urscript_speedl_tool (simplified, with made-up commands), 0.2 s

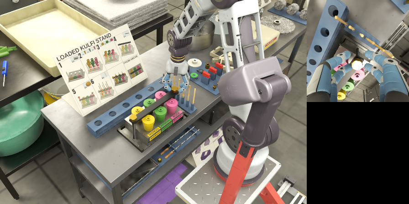R 102 844 958, 0 100 0, 98 0 -19, 33, tips 19 -25 147, 18 25 147, -18 25 147, -18 -23 146. Camera 992, 0 70 71, 100 0 0

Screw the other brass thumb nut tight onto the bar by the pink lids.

speedl(in_tool([-0.023, -0.011, 0.001, -0.02, 0.00, -2.05]), a=5)
rq_move(188)
set_thumb([0.000, 0.000, 0.000])
set_index([0.000, 0.000, 0.000])
set_middle([0.000, 0.000, 0.000])
set_ring([0.000, 0.000, 0.000])
